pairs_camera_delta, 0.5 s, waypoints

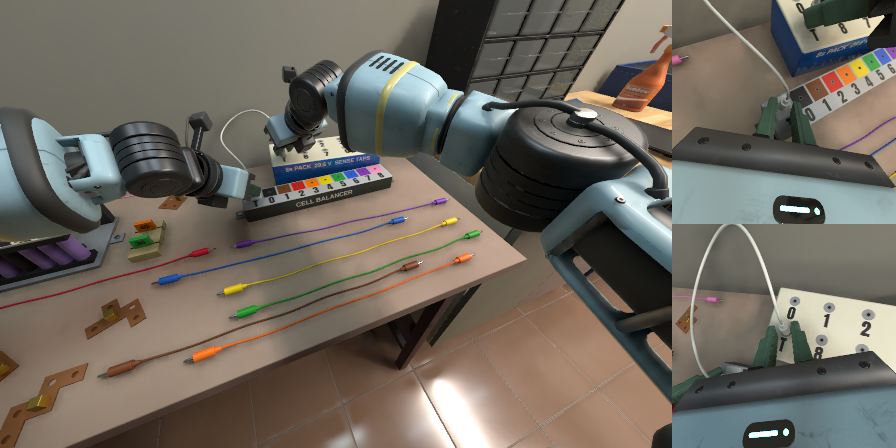R -123 -178 555, -46 14 88, 75 -46 47, 20. L -181 -72 496, 21 2 98, 96 21 -21, 20. Base. Camera 1174, 0 -72 -70

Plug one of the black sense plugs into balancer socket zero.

R: position x=+23 y=-8 z=-40 rotation rx=-0.2 ry=+0.0 rz=-1.4 | L: position x=-18 y=-5 z=-46 rotation rx=-1.5 ry=-0.3 rz=+1.2 | base forward=+0 left=+0 turn_left=+0.0
